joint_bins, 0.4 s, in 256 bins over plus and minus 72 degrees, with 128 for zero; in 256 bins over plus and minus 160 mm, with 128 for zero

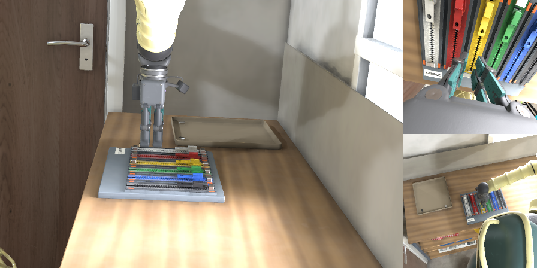R joints 64 78 81 129 62 67 -86, 465 -370 80, 1 0 -100, -59 -81 -1, 19. Torso joints 831. Base. Camera -390 -1676 509, 59 77 -26, 80 -59 6

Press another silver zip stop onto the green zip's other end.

125 138 122 129 123 119 118 1 128 128 128 128
